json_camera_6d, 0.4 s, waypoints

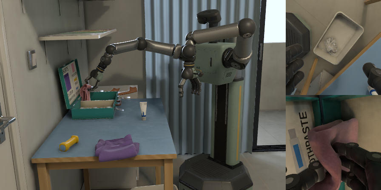R -382 -50 2122, -54 82 20, 84 52 13, 7, tips 0 -10 144, 23 7 145, 0 14 147, -23 7 145. L 257 -11 1683, 2 97 23, -80 16 -57, 89, tips 0 54 145, 23 -53 147, 0 -52 147, -23 -53 147. Base. Camera 1352, -3 -97 -24
{"right": {"position": [-0.382, -0.050, 2.122], "rotation": [-0.005, -0.235, 0.972, 0.841, 0.524, 0.131], "gripper": 0.007, "thumb": [0.000, -0.010, 0.144], "index": [0.023, 0.007, 0.145], "middle": [0.000, 0.014, 0.147], "ring": [-0.023, 0.007, 0.145]}, "left": {"position": [0.257, -0.011, 1.683], "rotation": [0.593, 0.174, -0.786, -0.805, 0.158, -0.573], "gripper": 0.089, "thumb": [0.000, 0.054, 0.145], "index": [0.023, -0.053, 0.147], "middle": [0.000, -0.052, 0.147], "ring": [-0.023, -0.053, 0.147]}, "base": [0.000, 0.000, 0.000]}

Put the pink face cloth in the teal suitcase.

{"right": {"position": [-0.389, -0.042, 2.125], "rotation": [-0.012, -0.235, 0.972, 0.806, 0.573, 0.149], "gripper": 0.000, "thumb": [0.000, 0.001, 0.139], "index": [0.023, 0.005, 0.144], "middle": [0.000, 0.004, 0.144], "ring": [-0.023, 0.004, 0.144]}, "left": {"position": [0.257, -0.010, 1.682], "rotation": [0.593, 0.176, -0.785, -0.805, 0.158, -0.573], "gripper": 0.089, "thumb": [0.000, 0.054, 0.145], "index": [0.023, -0.052, 0.146], "middle": [0.000, -0.053, 0.147], "ring": [-0.023, -0.052, 0.147]}, "base": [0.000, 0.000, 0.000]}
